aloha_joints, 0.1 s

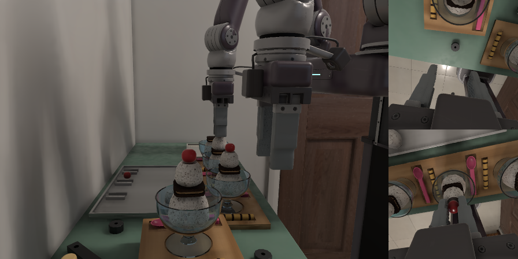R joints -35 26 40 91 0 23 34, 359 19 146, -1 0 -100, 0 -100 0, 19. L joints 29 8 50 102 1 19 -29, 324 332 172, 1 0 -100, 1 -100 0, 53. Torso joints 807. Base. Camera 448 701 272, -3 -98 -18, -100 3 1
[0.500, 0.142, 0.881, 1.785, 0.015, 0.326, -0.501, 0.56, -0.605, 0.448, 0.705, 1.593, 0.004, 0.402, 0.599, 0.20, 0.807, 0.000, 0.000, 0.000]

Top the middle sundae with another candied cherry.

[0.500, 0.141, 0.881, 1.787, 0.016, 0.326, -0.502, 0.56, -0.605, 0.446, 0.712, 1.597, 0.006, 0.386, 0.597, 0.32, 0.808, 0.000, 0.000, 0.000]
